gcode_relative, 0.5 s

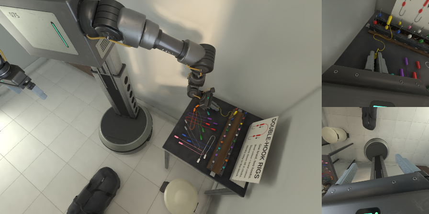R 313 -47 1188, 0 0 -100, 0 -100 0, 110. L -36 760 799, 10 84 -53, 99 -11 1, 8. Base. Camera 524 557 1689, -47 -15 -87, -25 97 -3

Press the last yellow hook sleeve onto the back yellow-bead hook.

T2 G91 G1 X4.5 Y4.2 Z36.1 A0.0 B0.0 C0.0 S5.8
